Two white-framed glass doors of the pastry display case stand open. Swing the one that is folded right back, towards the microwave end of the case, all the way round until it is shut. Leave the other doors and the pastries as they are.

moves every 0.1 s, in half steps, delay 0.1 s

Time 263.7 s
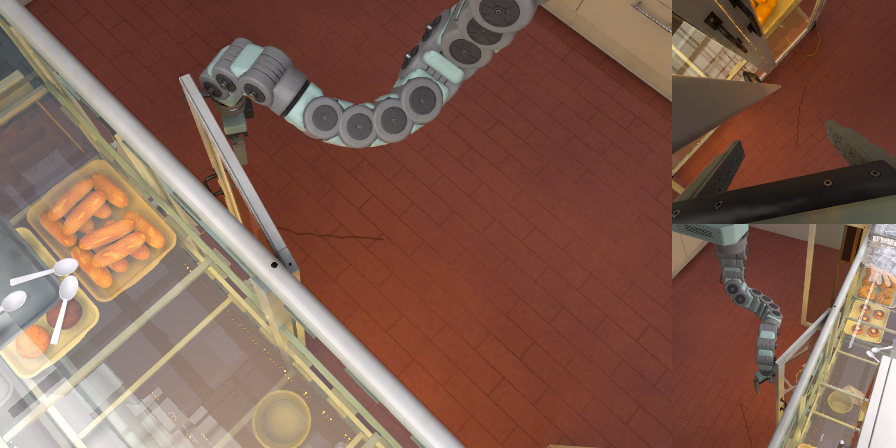C570 R452794408498600499476500597110e501724382

hold
B497498502
B490494505
B480488510
B470481516
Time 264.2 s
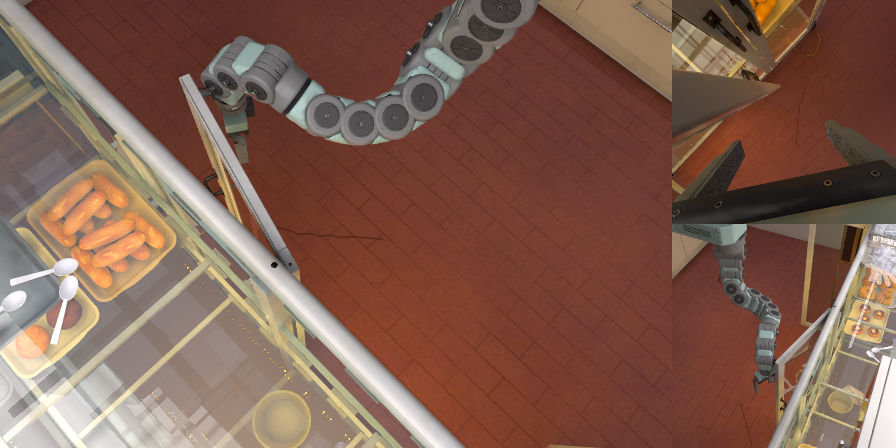C570 R453794409498600499475500597110e502724383

B461476521
B455472524
B451469526
B448467528
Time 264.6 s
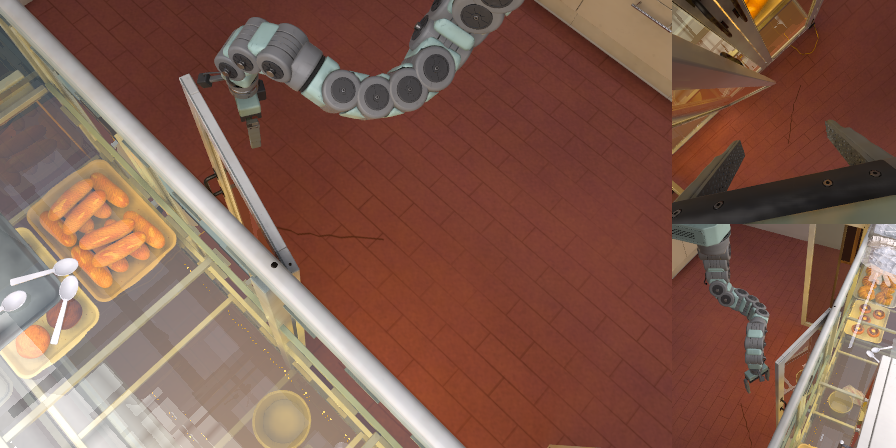C570 R459794421498600499469500595110e508724397

B447466529
B448467528
B451469526
B455472524
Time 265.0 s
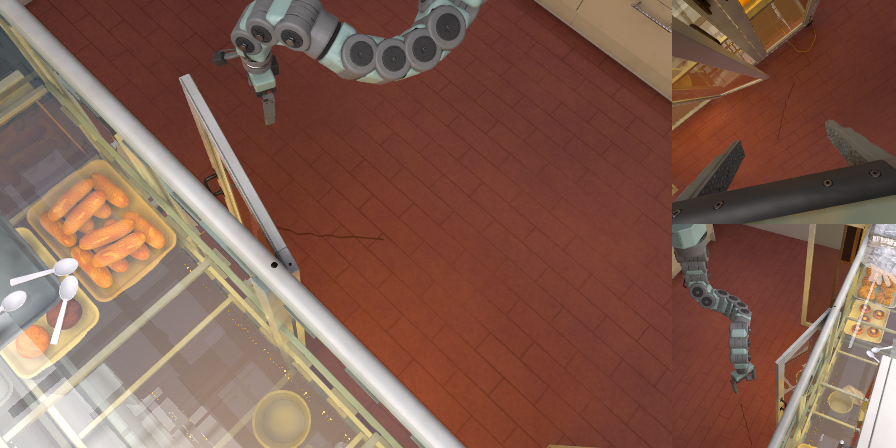C570 R465794437498600499460500592110e517724417

B461476520
B470481516
B479487512
B489493507
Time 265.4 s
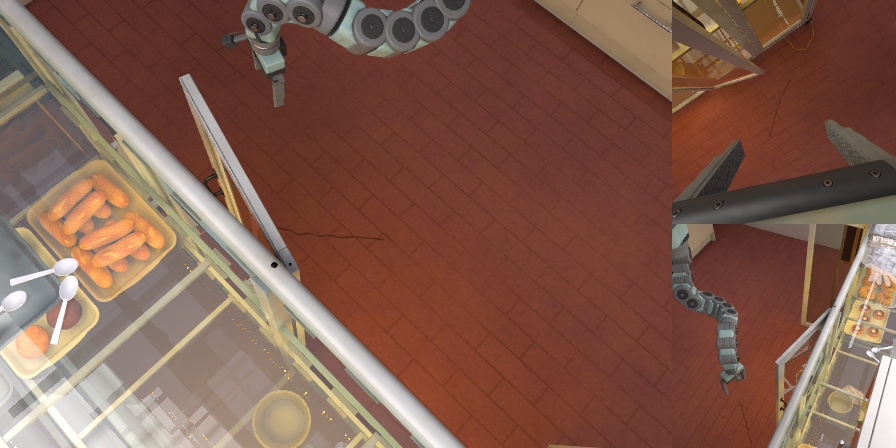C570 R468794448498600499455500589110e522724433

hold
hold
hold
hold
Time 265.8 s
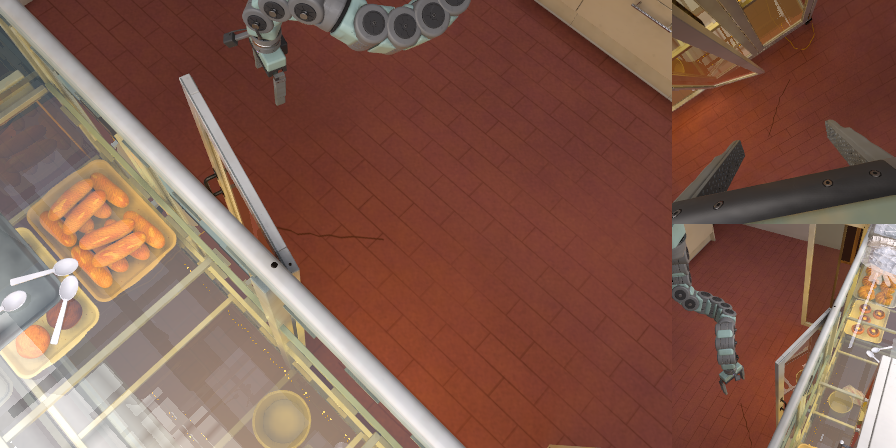C570 R469794449498600499454500589110e522724435

hold
R491480488499500507482e508500486
R482460474499502517463e522494472
R477442462497502523500e530488465
R473430456495502529460e537488463
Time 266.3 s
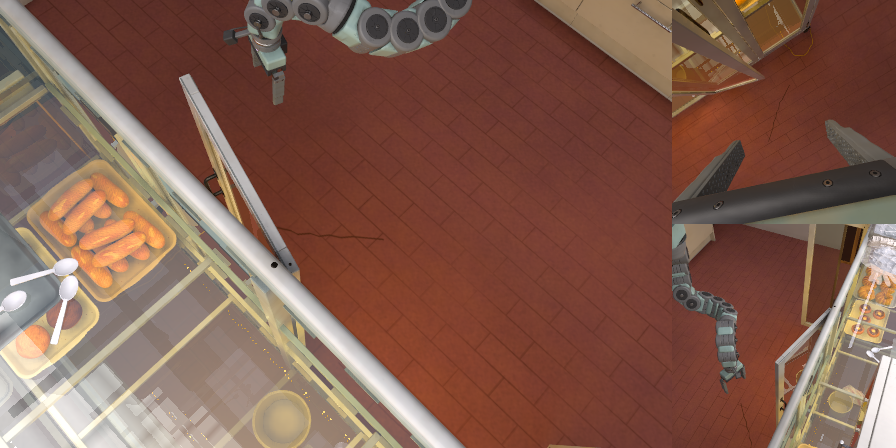C570 R467790446493600499455498589110e524724432

R469416448495502532460e539480457
R469408445494502534460
R470404444493500535460
R475404445493500532460
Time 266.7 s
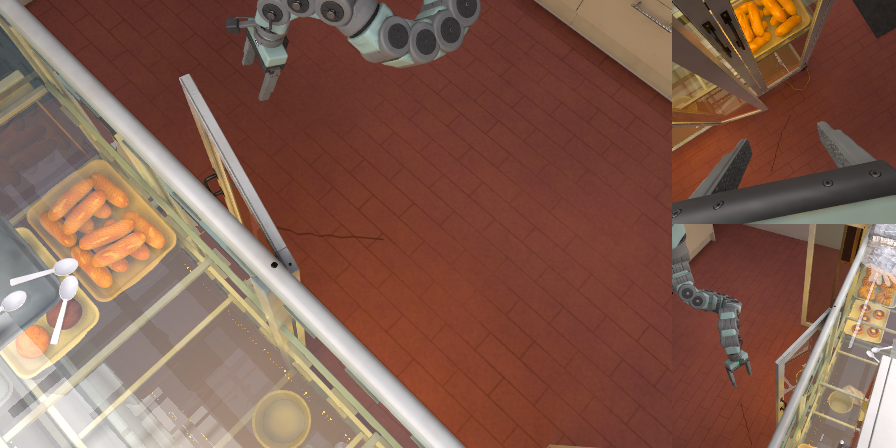C570 R461773436470595494458492590085e532719423

R475402445491500531460e538464464
R475402445491500531460
R477402444491500528460
R477400444490500525460
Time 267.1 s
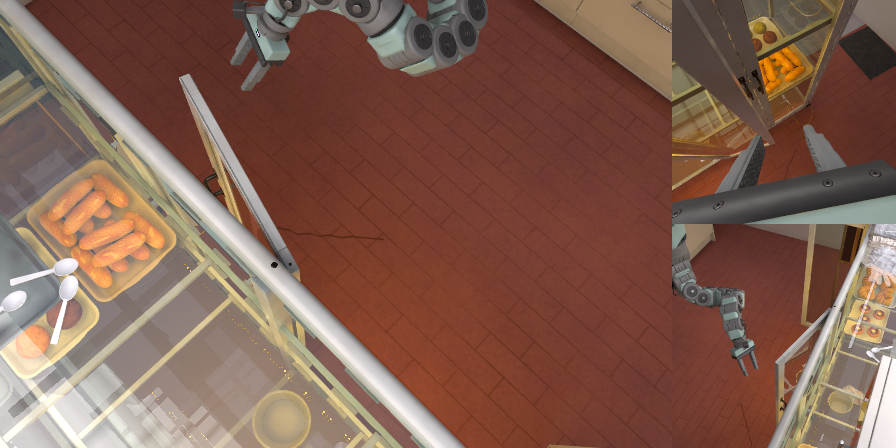C570 R456752424449585488460488591049e541710415

R480402444490500523460e512474474
R480402441490498520500
R478404440491498515500
R481408437493496509500
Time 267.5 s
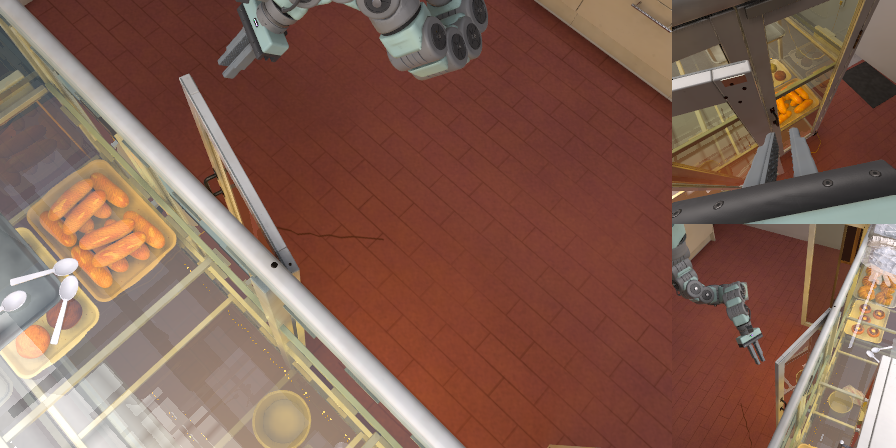C570 R452731413436575482461489592013e544703409

R478410434492496507500e475456483
R475420435493496502500e462462491
R472442438493496499500e454474500
R469466443493496499500e459486506
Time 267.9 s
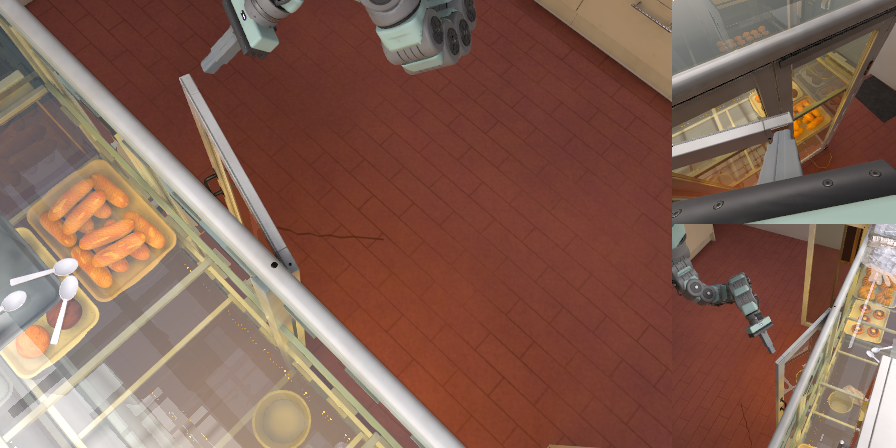C570 R446710397433571476459492591000e536692406

R468496450493494499500
R464512452493494499500
R462536458e461534515
R457548464494496501500
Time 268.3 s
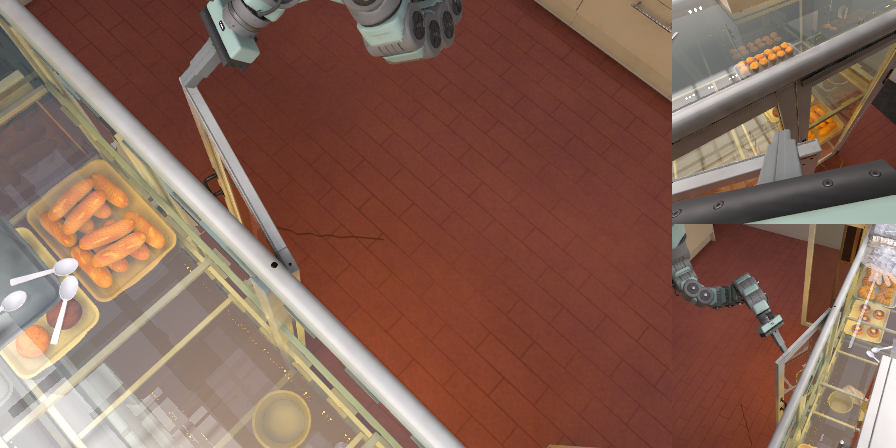C570 R440710387435571472457496590000e531692408

R462556473
R469552481
R477544484
R483534492
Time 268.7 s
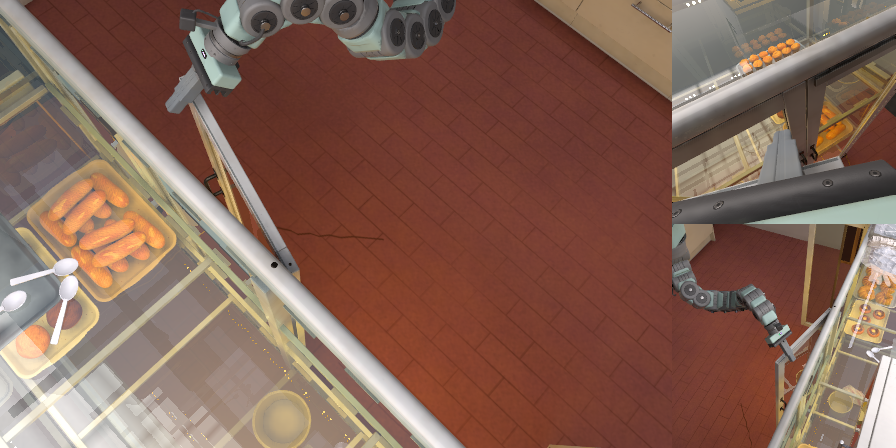C570 R432720381436571470456497590000e524700411

R492520497
R496508499
hold
hold
